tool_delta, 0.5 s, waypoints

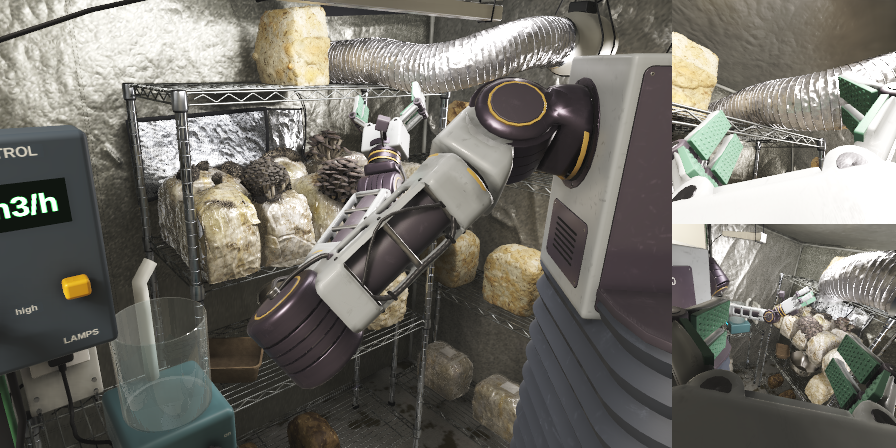R 604 32 890, -100 7 -2, -1 6 100, 112. L 113 66 1013, 11 -71 69, 89 -25 -39, 112. Camera 739, 0 32 95, 100 -1 0

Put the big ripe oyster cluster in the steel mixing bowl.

R500501500 L442502472518530480500
